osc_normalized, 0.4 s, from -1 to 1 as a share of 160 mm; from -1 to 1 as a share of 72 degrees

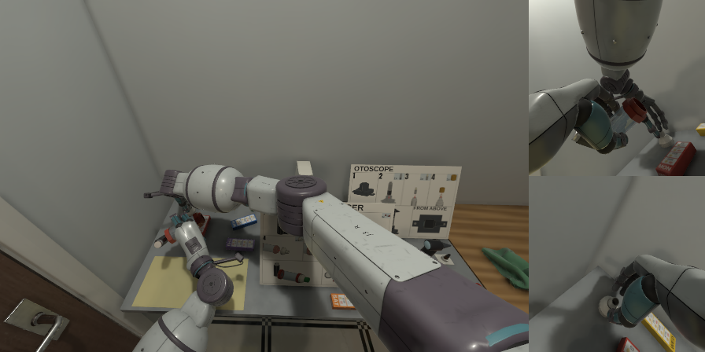R 766 313 53, 0 0 -100, 99 14 0, 39, tips 21 29 153, 33 88 154, 9 88 154. L 568 254 147, 67 52 -53, -39 -36 -85, 40, tips 24 -26 153, 34 -86 155, 9 -85 155. Base. Camera 138 -4 737, 76 -3 -65, -5 -100 0

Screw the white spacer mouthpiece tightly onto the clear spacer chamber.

[-0.001, -0.004, -0.039, 0.000, 0.000, 0.000, 0.54, 0.002, 0.033, 0.001, 0.000, -0.030, 0.000, 0.000, -0.030, 0.000, 0.000, 0.000, 0.000, 0.000, 0.000, 0.000, 0.58, 0.000, 0.000, 0.000, 0.000, 0.000, 0.000, 0.000, 0.000, 0.000, 0.000, 0.000, 0.000]
